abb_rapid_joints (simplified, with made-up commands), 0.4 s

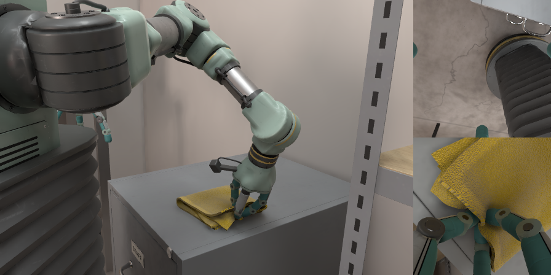R joints 102 -2 129 117 80 85 50, 407 -368 29, 25 28 -93, 95 -24 19, 6, tips 0 -11 148, 10 5 148, -9 5 149. L joints 98 24 -98 103 -115 102 -44, 475 76 159, 0 0 -100, 0 -100 0, 142, tips 0 82 147, 71 -41 147, -71 -41 147. Torso joints 261. Camera -316 -441 394, 94 20 -26, 21 -98 1
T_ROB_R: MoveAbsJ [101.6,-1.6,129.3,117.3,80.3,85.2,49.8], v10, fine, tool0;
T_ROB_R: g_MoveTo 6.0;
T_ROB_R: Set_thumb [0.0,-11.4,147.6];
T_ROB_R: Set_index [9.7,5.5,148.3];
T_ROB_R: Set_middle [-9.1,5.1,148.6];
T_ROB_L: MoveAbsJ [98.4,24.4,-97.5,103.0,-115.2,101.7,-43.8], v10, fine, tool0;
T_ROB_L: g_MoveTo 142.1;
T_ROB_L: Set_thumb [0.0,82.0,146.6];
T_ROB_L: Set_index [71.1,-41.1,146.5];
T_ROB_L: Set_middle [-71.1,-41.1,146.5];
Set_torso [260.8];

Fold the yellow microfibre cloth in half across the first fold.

T_ROB_R: MoveAbsJ [103.0,-4.8,127.2,118.3,78.8,84.1,53.5], v40, fine, tool0;
T_ROB_R: g_MoveTo 47.4;
T_ROB_R: Set_thumb [0.0,24.2,122.4];
T_ROB_R: Set_index [-32.4,-18.6,106.1];
T_ROB_R: Set_middle [29.9,-17.0,107.4];
